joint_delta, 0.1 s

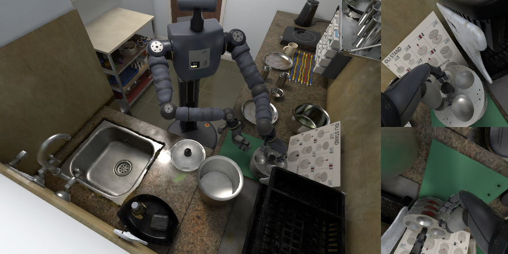R joints 63 5 -87 83 32 -59 -127, 596 149 116, 80 56 -20, -17 -11 -98, 18, tips 15 30 124, 21 64 126, 4 63 125, -13 64 122, -28 66 109. L joints 59 15 -43 65 7 -99 77, 696 228 153, 1 0 -100, -58 -81 -1, 43, tips 15 -18 124, 24 -76 126, 6 -76 125, -10 -40 66, -22 -40 59. Torso joints 770. Base. Camera 1012 -303 1028, -56 16 -81, 26 96 1

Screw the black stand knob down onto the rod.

Rt500500501i500500500m500500500r500500500l500500500 L505492501486497490511499t500500500i499500500m500500500r500500500l500500501 B500500500
